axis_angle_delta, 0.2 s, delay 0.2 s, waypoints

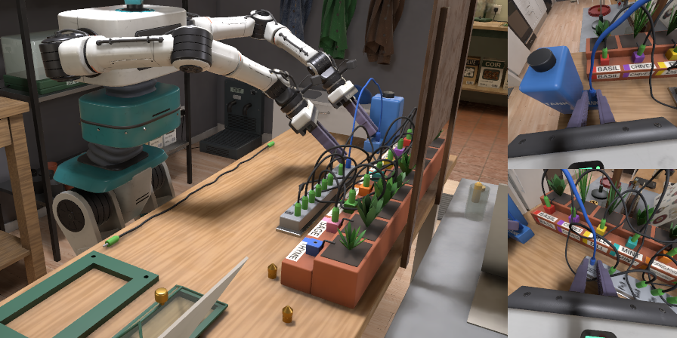R 611 140 927, 68 20 -70, 28 -96 -1, 20. L 630 401 926, 71 1 -71, 3 -100 1, 20. Base. Camera 943 -1114 1412, -39 84 -38, 90 43 2

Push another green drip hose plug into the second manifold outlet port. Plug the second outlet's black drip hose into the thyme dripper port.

right position: -4.0 -0.8 6.0; rotation: -0.94 0.21 -0.26 0.2
left position: -4.5 0.1 6.0; rotation: 0.83 -0.55 -0.04 0.2
base: 0.0 0.0 0.0
